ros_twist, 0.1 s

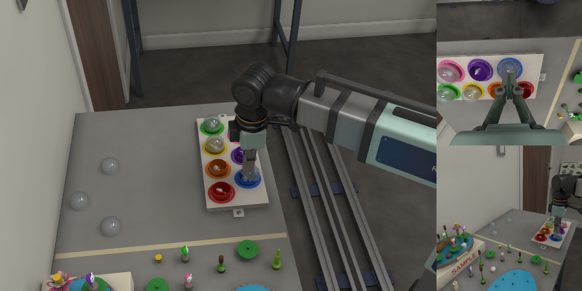R 151 -539 65, 0 -1 -100, 65 76 -1, 0. Base. Camera 720 -101 861, -51 -48 -72, -68 73 0

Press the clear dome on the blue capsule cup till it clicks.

twist: {linear: {x: 0.000, y: 0.000, z: 0.076}, angular: {x: -0.02, y: -0.05, z: 0.04}}
gripper: {position: 0.000}
cmd_vel: {linear: {x: 0.000, y: 0.000}, angular: {z: 0.00}}
